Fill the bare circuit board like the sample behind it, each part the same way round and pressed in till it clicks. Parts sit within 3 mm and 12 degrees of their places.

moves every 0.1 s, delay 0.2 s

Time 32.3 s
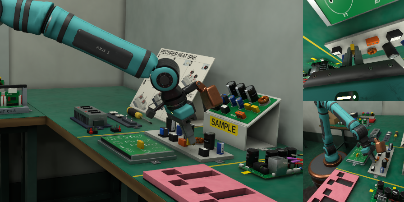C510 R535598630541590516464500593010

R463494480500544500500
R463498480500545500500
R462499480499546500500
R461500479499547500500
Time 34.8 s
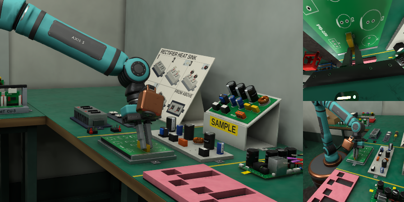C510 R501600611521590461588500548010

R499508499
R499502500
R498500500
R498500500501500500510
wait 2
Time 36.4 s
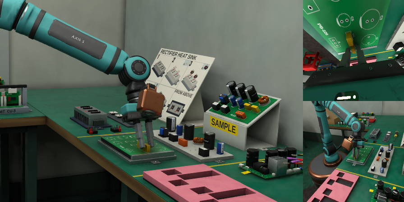C510 R501599611521590462588500547020

R512484501
R529491504
R546496506
R561502508
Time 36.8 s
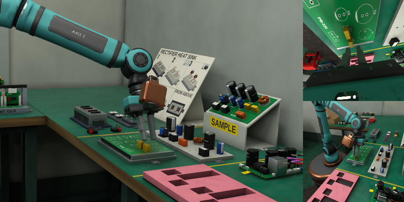C510 R503593611521590462588500548020

R569505509500501500504
R571506509
R567507509500500500507
R554506507
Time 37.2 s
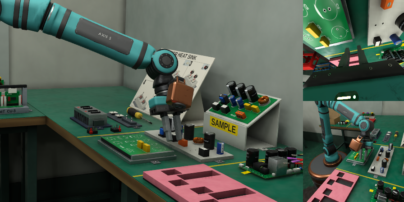C510 R524594614520590462588500547024

R539504505
R521501503
hold
hold
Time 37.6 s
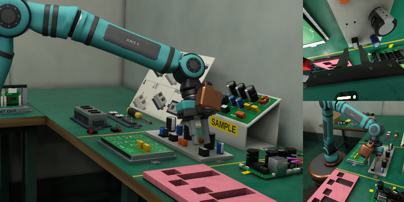C510 R543597617519590462588501547031

hold
hold
R499505499
R499511499
R499515499
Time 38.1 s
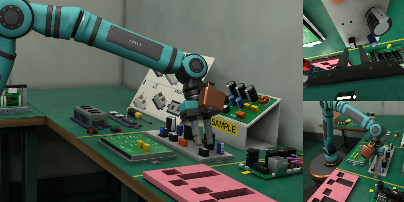C510 R544597617520590462588500547031

R499514500
R499510500
R499506500
R499502500
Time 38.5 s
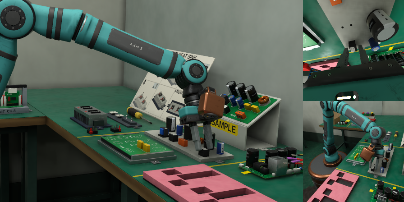C510 R544601617520590462588500547031

hold
hold
R499498500501500500469
hold
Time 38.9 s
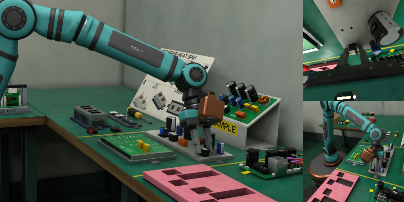C510 R544603617520590462588500547031

hold
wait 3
R498494500
R497489500500499500500
R495482502500496500500
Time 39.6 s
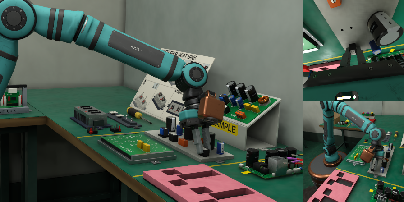C510 R544603617520591463588500547019

R491478503500491500500
R486478505500484499500
R480481507500478499500
R475488509500471499500
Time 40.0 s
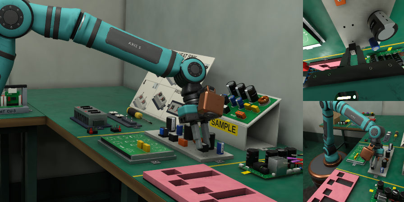C510 R543599617521591463586500551019

R470494511500465500500
R466497512500459500500
R463498514500456500500
R462498514501454499500
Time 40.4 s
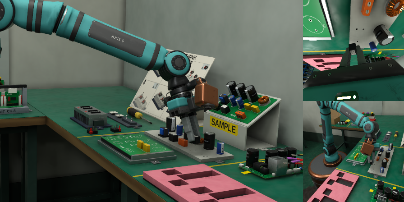C510 R536594620532590472566500575019

R462499514501454500500
R462498513501454500500
R462498514500455500500
R463498514500455500500
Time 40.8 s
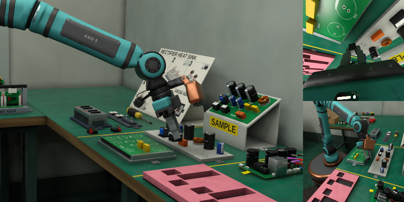C510 R523594625542590492518500598019

R462498514501455500500
R462499514501453500500
R460498515501451500500
R456499517501447501500
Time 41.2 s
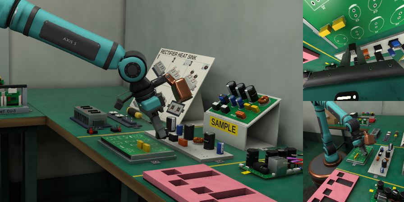C510 R510594630540591514465501594019

R454498517501445501500
R454498517501445501500
R456499517501447501500
R459499516500450501500
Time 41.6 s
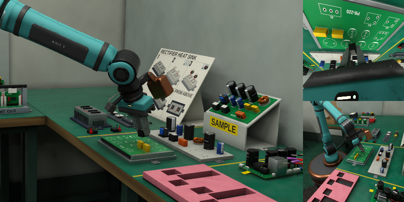C510 R496594635525590535418501557019

R462501514500453501500
R465502512500458501500
R469505511500463502500
R474506509500469502500
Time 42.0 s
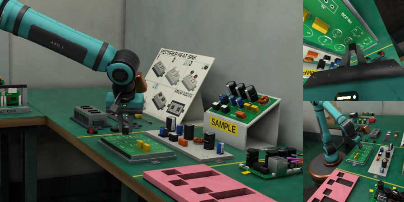C510 R482594641501591542400502499019

R480506507500476502500
R485505505500483501500
R490503503500490501500
hold
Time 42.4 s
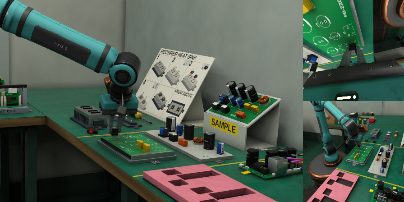C510 R473597644484590540408501461019

hold
hold
R499500500
R500502500
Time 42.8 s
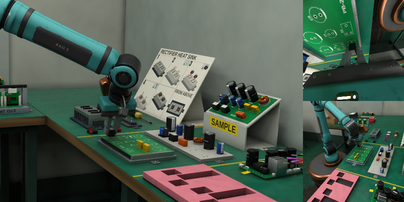C510 R471598645479590538412500453019

R500504500
R499505500
R498507500
R498510501
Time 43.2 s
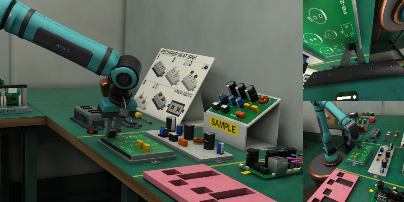C510 R471599645479590538412500453019

R498512501
R498516502
R498517502
hold
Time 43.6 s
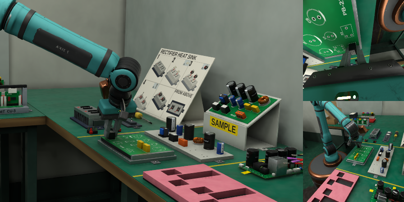C510 R471600645480590539412500453019

hold
R498508501
R499502500
R499500500
R499500500499500499510
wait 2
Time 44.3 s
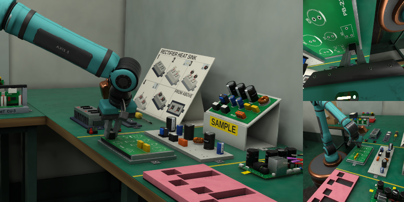C510 R471600645480590538412500453019

hold
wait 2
R499492500
R499486500
R500478500
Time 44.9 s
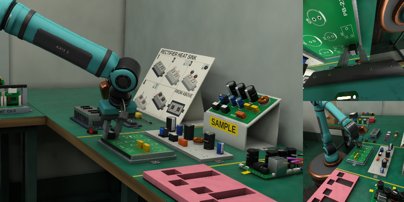C510 R471600645480591538412500453029

R503474501500501500500
R513475504500503500500
R524479508500506500500
R538487513501509500500
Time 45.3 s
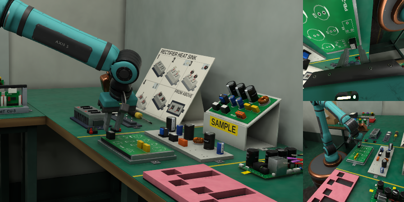C510 R472593645480591538411500454029

R549493517501512500500
R559498520501514500500
R566499522500515500505
R570499523500516500500
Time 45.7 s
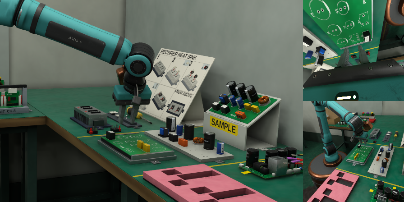C510 R486589649484590540407500464029

R572499523501517500504
R570499523501517499500
R566499522501516499505
R559498520501514499500
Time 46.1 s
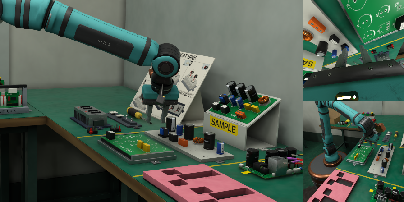C510 R510589657491590542402499482038

R551498517501513499500
R539498513500510499500
R526498509500507499500
R514498505
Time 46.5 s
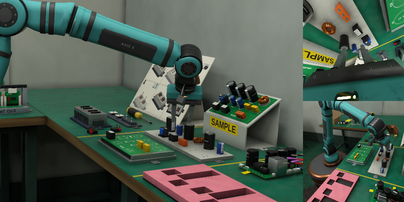C510 R530589664499590544400499499043

R505499502501501499503
R501499500
hold
hold
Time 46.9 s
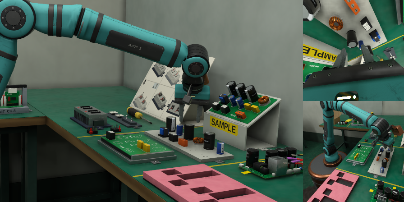C510 R536590666501590544400500503046

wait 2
R499507500
R499516500
R499522500
R498521500
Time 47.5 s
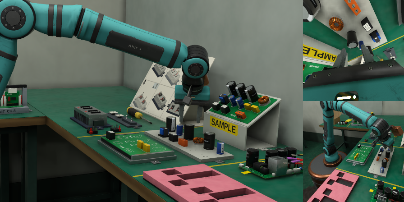C510 R536591666501590544400500503046

R498514500
R498508500
R499503500
hold
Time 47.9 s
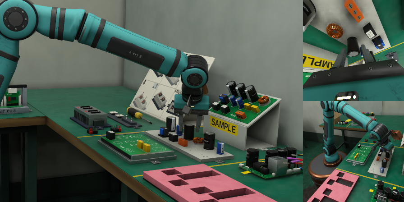C510 R536598666501590544400500503046

hold
R499498500499500500460
R499498500500500500460
R499498500500500500465
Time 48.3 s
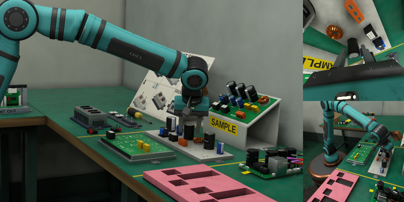C510 R536599666501590544400500503045

hold
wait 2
R498494500
R498489499500501500500
R496482498500505500500
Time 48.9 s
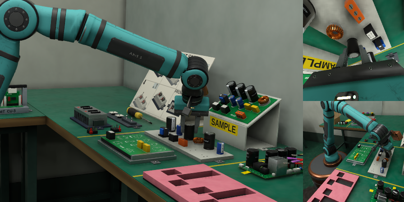C510 R536599666501590544400500503033

R495477497500510500500
R492477496500516499500
R489481494500522499500
R486488492500529499500
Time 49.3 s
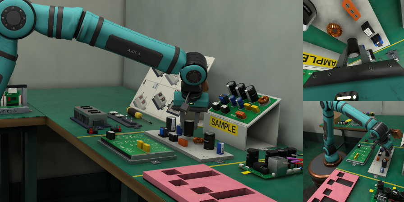C510 R535594665503590544400500508033

R484494491500535500500
R482497489500541500500
R480498488499544500500
R478498487499546499500
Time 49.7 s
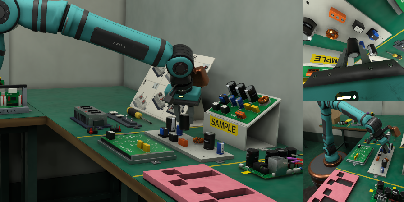C510 R531590663517590541408500539033

R478498487499547499500
R479498488500547499500
R480498488500546500500
R480498488500545500500
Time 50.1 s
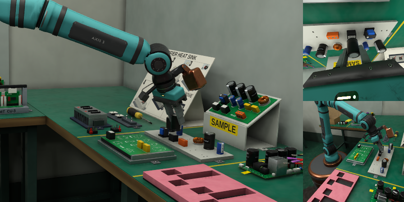C510 R525590659535590526441500581033

R480499488499545500500
R479499488499545500500
R479498488499547500500
R478498487499549500500
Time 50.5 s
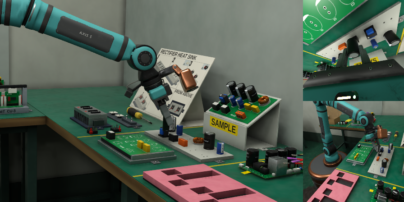C510 R518590654544590504491499600033

R477498486499551500500
R477498485499553500500
R477499485499553501500
R478499486500551501500
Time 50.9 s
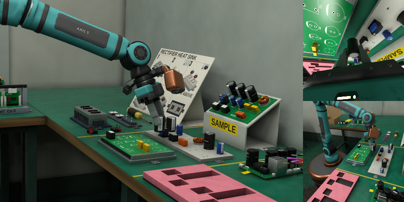C510 R511590650539590480547499588033

R479500488500547501500
R480502489499542501500
R482504490499537501500
R485506492499532501500
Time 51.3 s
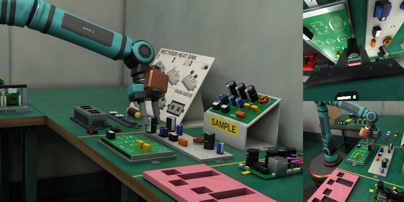C510 R504590645521590462589499546033

R488506493500526501500
R491505495500518501500
R494503497500511501500
R496501499500506501500
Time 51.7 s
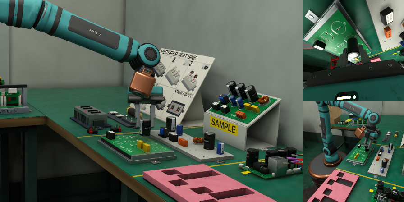C510 R499592642504590456600499507033

hold
hold
hold
R499500500
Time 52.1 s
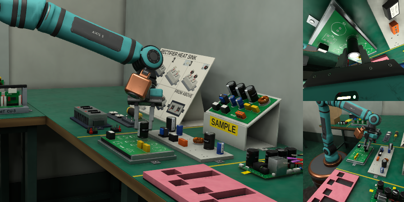C510 R497593642498590456600500497033

R499502500
R499504500
R499505499
R499507499
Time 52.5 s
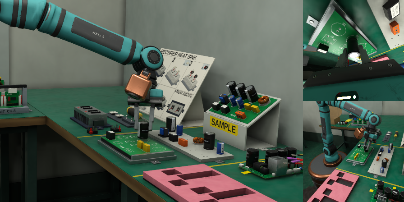C510 R497594642498590456600501497033

R499510499
R499512498
R499516498
R499517498
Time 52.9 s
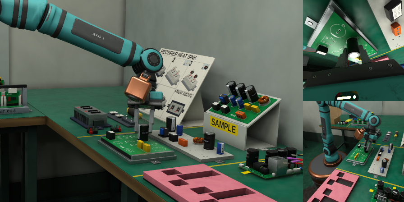C510 R497595641499590456600500497033

hold
R499516497
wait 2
R499508498
R499502500
R499500500
R499500500501500500510
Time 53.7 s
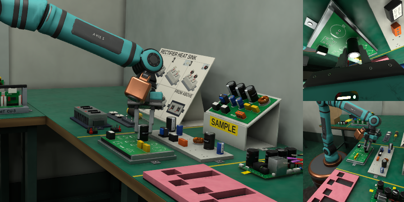C510 R497596642498590456600500497033

hold
R498499500
hold
hold
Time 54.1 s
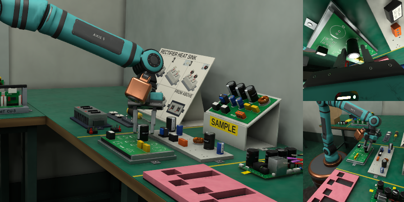C510 R498596642498590456600500497043

hold
hold
R499492500
R499485500
R499476500
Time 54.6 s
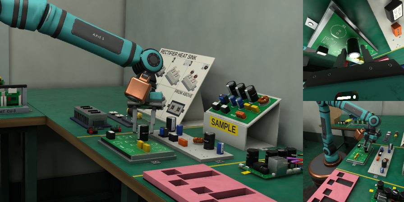C510 R497596642498590456600500497043

R501472502500498500500
R507473511500494500500
R514480523500488500500
R523495537500481500500
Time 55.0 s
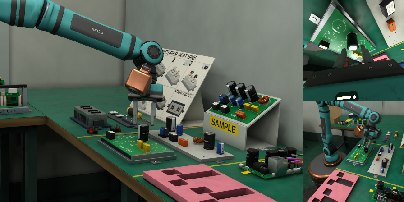C510 R498588642499590456600500498043

R529508547501475500500
R532518551501472500500
R531521550501473500495
R525519542501478499500
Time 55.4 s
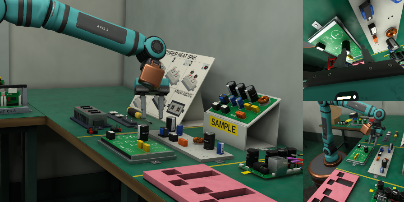C510 R506587655508590458598501521043

R519514531501483499500
R510508518501490499500
R504503508
hold
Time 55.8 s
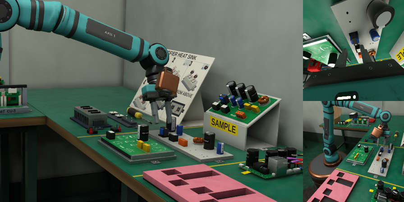C510 R515594668519590461589501545038

hold
hold
R499507500
R499514500
R499519500
